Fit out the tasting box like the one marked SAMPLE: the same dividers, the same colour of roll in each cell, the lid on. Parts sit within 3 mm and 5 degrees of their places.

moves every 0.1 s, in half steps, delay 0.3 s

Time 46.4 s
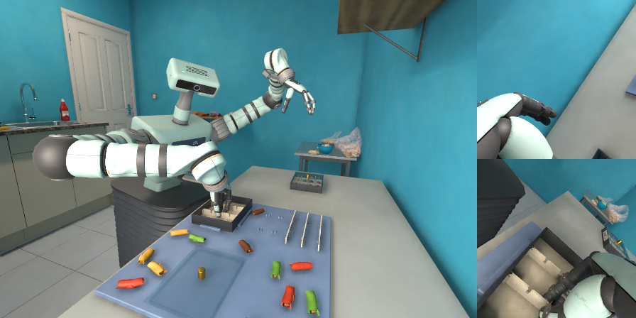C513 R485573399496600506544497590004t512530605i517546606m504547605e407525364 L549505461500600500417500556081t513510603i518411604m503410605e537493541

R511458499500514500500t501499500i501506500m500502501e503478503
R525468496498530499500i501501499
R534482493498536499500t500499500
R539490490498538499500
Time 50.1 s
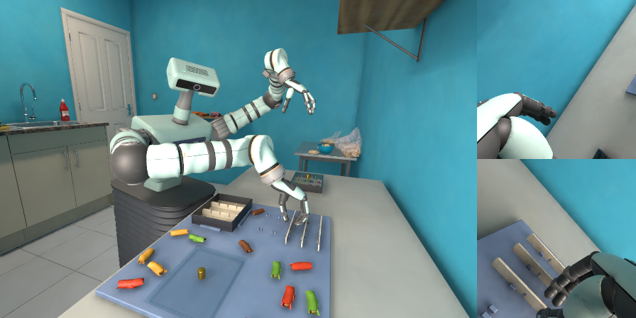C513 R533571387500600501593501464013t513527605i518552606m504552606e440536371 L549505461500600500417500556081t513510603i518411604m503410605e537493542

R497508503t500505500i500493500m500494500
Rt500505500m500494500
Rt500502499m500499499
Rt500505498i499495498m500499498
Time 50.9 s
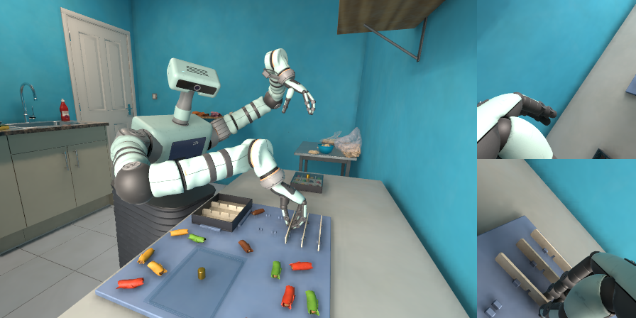C513 R533574387500600500593501464000t513533605i518545606m504546605e441541372 L549505461500600500417500556081t513510603i518411604m503410605e537493542

R463454515498500499500
R437454525
R418470531
R406488536499500502500
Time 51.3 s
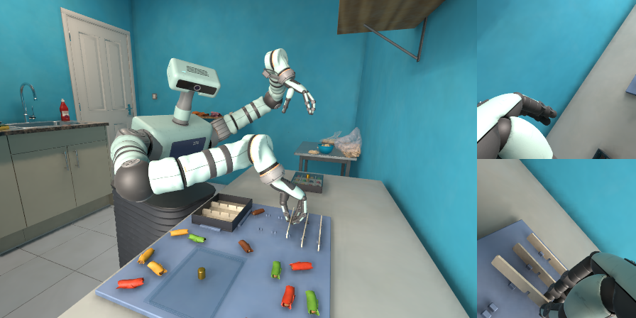C513 R531568388500600500593500464000t512533604i518544606m504546605e439538370 L549505461500600500417500556081t513510603i518411604m503410605e537493542

R401496538
R401498538
R401498538
R402498539
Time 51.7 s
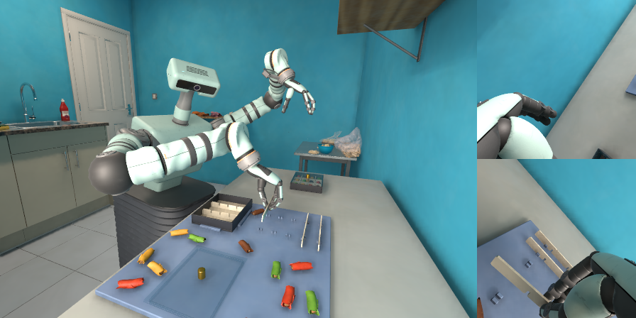C513 R513564395500600499593499464000t512533604i518544606m504546605e425533366 L549505461500600500417500556081t513510603i518411604m503410605e537493542

R410498535499500502500
R422500531
R444504523e472506501
R465506516e497560497
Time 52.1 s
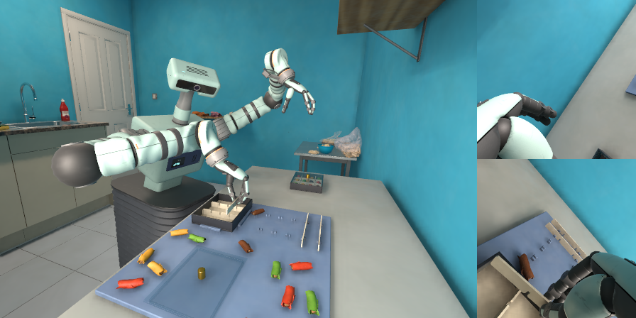C513 R492564403501600498593499464000t512533604i518544606m504546605e411527364 L549505461500600500417500556081t513510603i518411604m503410605e537493542

R483502507e509560499
Re506530500
R497496501499500502500
hold
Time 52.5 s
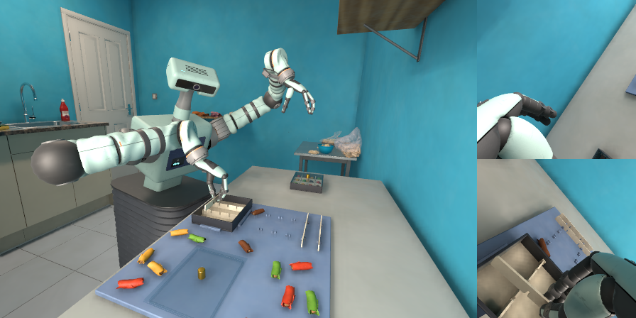C513 R481565407500600498593500464000t512533604i518544606m504546605e407534363 L549505461500600500417500556081t513510603i518411604m503410605e537493541

hold
Re506512500
Re515540501
R499498502e524570504
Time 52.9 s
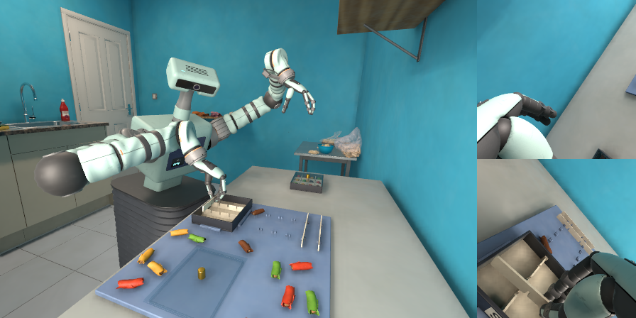C513 R481565407499600498593500464000t512533604i518544606m504546605e407534363 L549505461500600500417500556081t513510603i518411604m503410605e537493542

Re530582510
Re533584515
R497500503e538588524
R494504504499508502500e554608539
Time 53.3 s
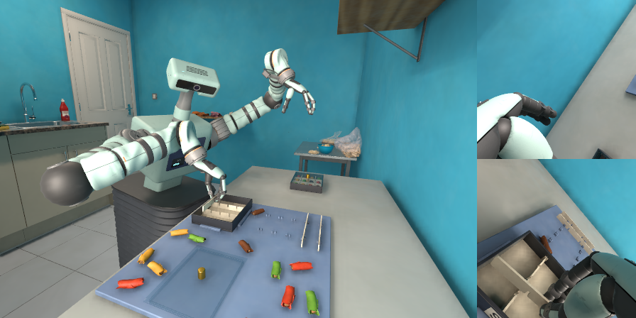C513 R481565406499600499593500464000t512533604i518544606m504546605e411546364 L549505461500600500417500556081t513510603i518411604m503410605e537493541

R499504502501512496500e559620558
R506502502501508492500
R503504503e513540523
R501502504t501505498m500499500
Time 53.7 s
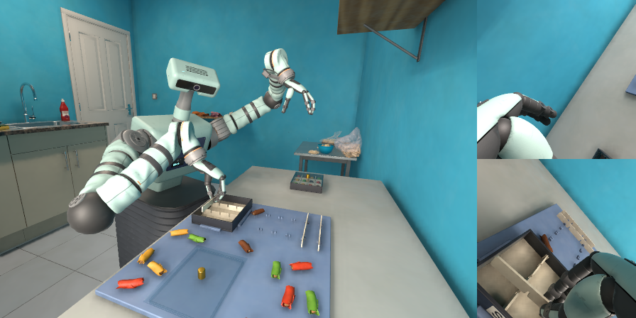C513 R480566407499600499592501461000t512533604i518544606m504546605e421568372 L549505461500600500417500556081t513510603i518411604m503410605e537493542

R500502506
R501502504502500501500
R499504502504500499500
R498508499505500497500
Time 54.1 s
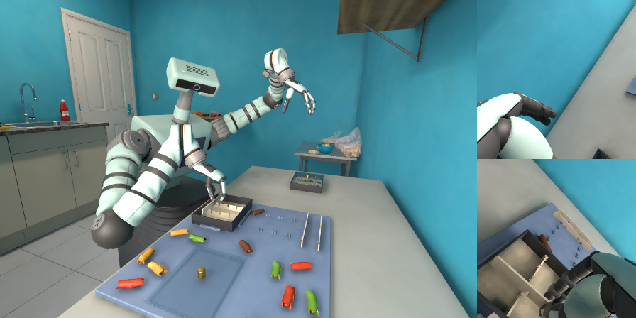C513 R482567407502600500591498459000t512533604i518544606m504546605e423572375 L549505461500600500417500556081t513510603i518411604m503410605e537493542

R498512499
R498514499503500499500
R497512501
R497504501
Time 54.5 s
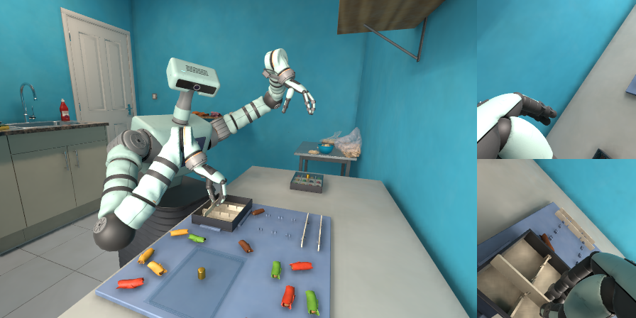C513 R482569407503600503591499459000t512533604i518544606m504546606e422578378 L549505461500600500417500556081t513510603i518411604m503410605e537493542

hold
hold
hold
hold
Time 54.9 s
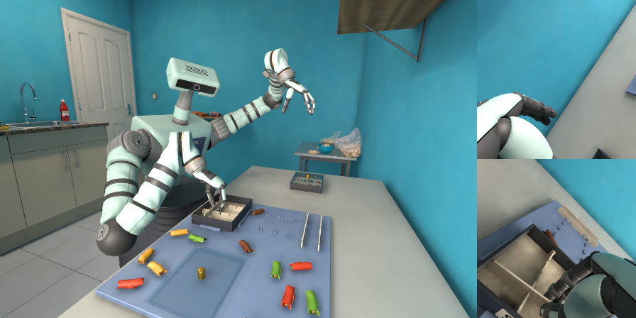C513 R482571407503600504591499459000t513533604i518544606m504546605e421581380 L549505461500600500417500556081t513510603i518411604m503410605e537493542

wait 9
R499488502501500503500
R499476502502500507500e505452468
R500466500505500510500e505426455
R500462500506500513500e505420460
R499474502505500510500e505450479
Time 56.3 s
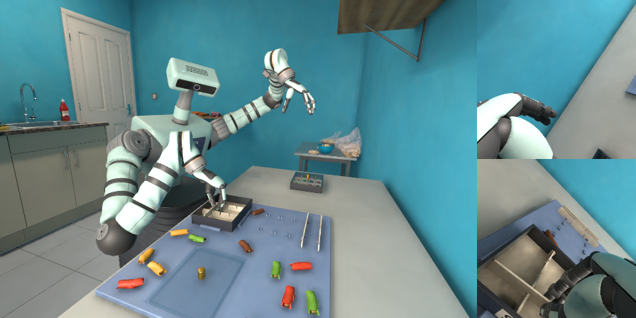C513 R482570407501600504591500459000t513533604i518544606m504546606e421575377 L549505461500600500417500556081t513510603i518411604m503410605e537493542

Re503486497
R497496501
R498496499
R497494501e496496499 L497494501
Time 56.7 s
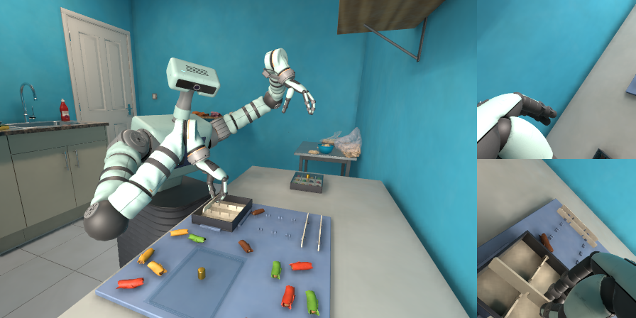C513 R482565407494600507591509459000t513533604i518544606m504546606e422563371 L549505461500600500417500556081t513510603i518411604m503410605e537493542

R497482503e466428476 L494480504498500499500e493482502
R496462505e433346467 L492462506e482456509
R497448503499498497500e426316481 L491448508499500497500e478440509
R497448503e441344499 L494450506e481442506
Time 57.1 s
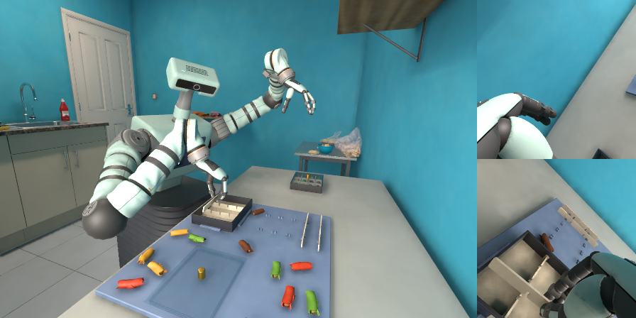C513 R482564407493599508591509459000t513533604i518544606m504546606e418556368 L549504461500600500417500556081t513510603i518411604m503410605e536491542

R500464500e461388508 L500466500e487454500
R503482497e478426507 L508486494501500503500e495472496
R503500497e490464503 L510502495e500494494
R503504499502502501500e498490499
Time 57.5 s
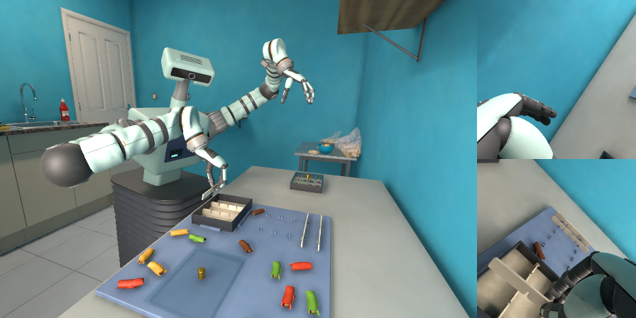C513 R481554408494600506591508460000t513533604i518544606m504546606e406521366 L547493462502600499417502556081t513510603i518411604m503410605e532478545

L500498500
hold
hold
Rt502504499m500497499e502494501
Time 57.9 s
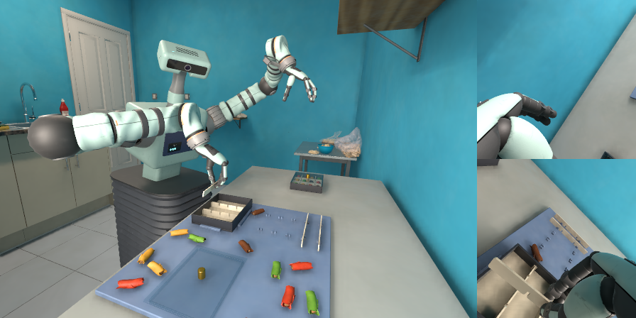C513 R482554407494600507591509459000t513533604i518544606m504546606e405516367 L550494461500600500417500556081t513510603i518411604m503410605e532477544

Re497474501
Re493460502
Re494456504
Re496460505
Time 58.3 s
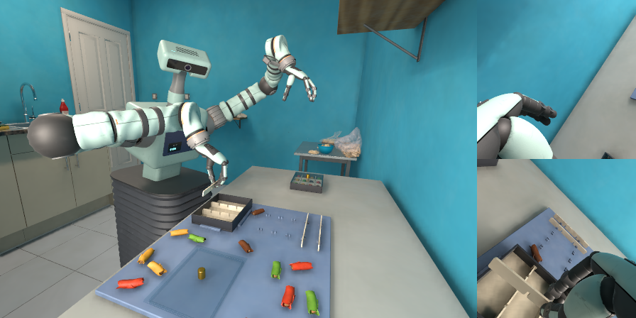C513 R482554407494600507591509459000t513533604i518544606m504546605e404513367 L549494461500600500417500556081t513510603i518411604m503410605e532477544

Re500466506
hold
hold
hold
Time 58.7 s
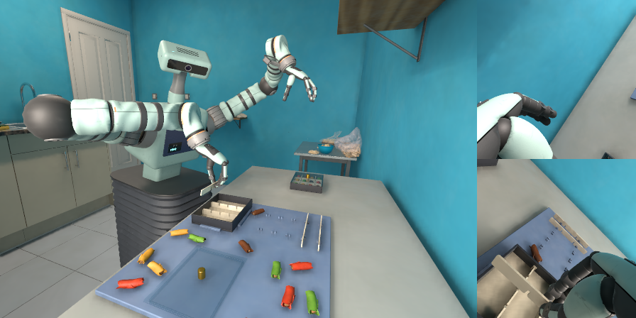C513 R482554407494600507591509459000t513533604i518544606m504545605e403504368 L549494461500600500417500556081t513510603i518411604m503410605e532477544

hold
R497508501499498496500
R496522501497496490500
R496534499496496488500
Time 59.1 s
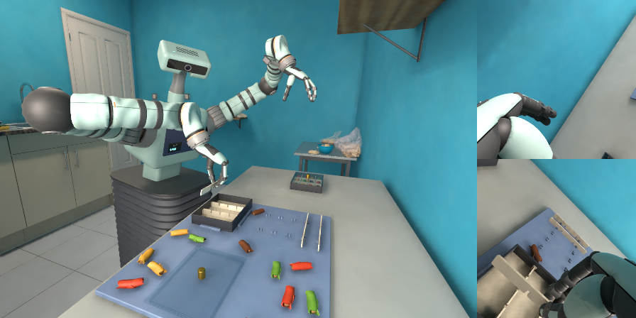C513 R482554407494600507591509459000t513533604i518544606m504545605e403503368 L549494461500600500417500556081t513510603i518411604m503410605e532477544

R496542501494494485500t500505499m500499499
R496536501496496486500
R496522501497498490500
R497510501497498495500
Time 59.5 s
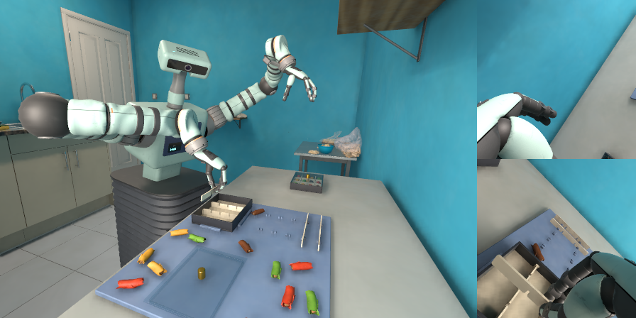C513 R482560406501600505592501461000t513533604i518544606m504545605e400508368 L549494461500600500417500556081t513510603i518411604m503410605e531477544

hold
hold
hold
R497500503501506503500
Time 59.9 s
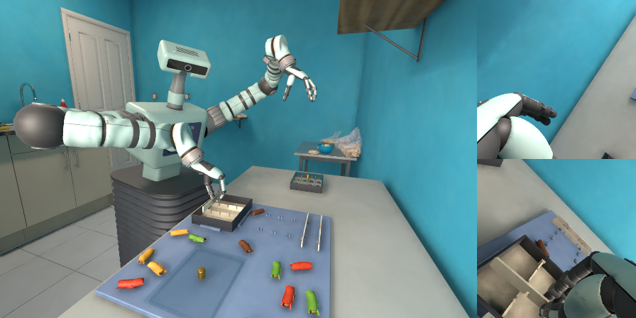C513 R481565406507600503593495463000t513533605i518544606m504546605e398511367 L549494461500600500417500556081t513510603i518411604m503410605e531477544

R499502504501510503500
R499504504
R499506502
R499504504
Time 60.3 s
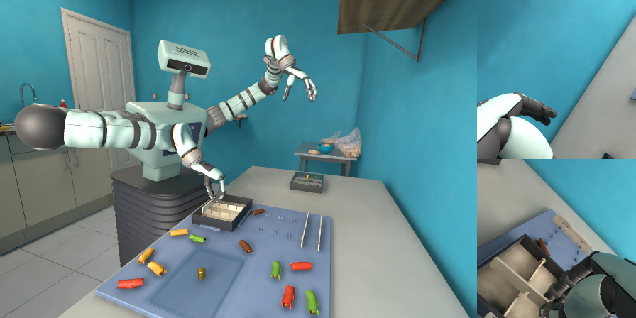C513 R481566407506600503592496460000t513533605i518544606m504546605e400511367 L549494461500600500417500556081t513510603i518411604m503410605e531477544

R500502506
R500502506502500501500
R499504502504500499500
R498508499505500497500
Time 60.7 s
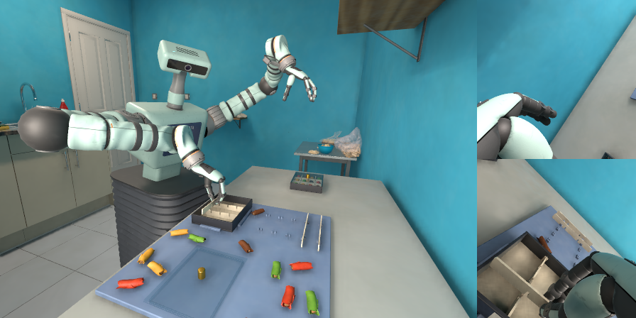C513 R481567407506600503591496459000t513533605i518544606m504546605e401512367 L549494461500600500417500556081t513510603i518411604m503410605e531477544

R497512501503500497500
R497514501
R497512501
R500506500
